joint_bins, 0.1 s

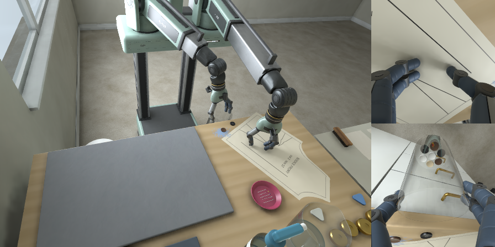R joints -29 73 54 4 -57 -85, 501 93 -23, 22 18 -96, -40 91 8, 91, tips 0 -55 146, 12 53 147, -12 53 147. L joints -1 83 267 0 -82 64, 731 155 17, 0 0 -100, -45 -89 0, 43, tips 0 31 146, 12 -29 147, -12 -29 147. Torso joints 701. Camera 1142 -363 679, -64 28 -72, 31 95 9

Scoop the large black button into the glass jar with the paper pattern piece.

128 128 129 128 128 128 154 128 128 128 128 128 128 128 128 128 127 128 125 128 128 129 85 128 128 128 128 128 128 128 128 128 128
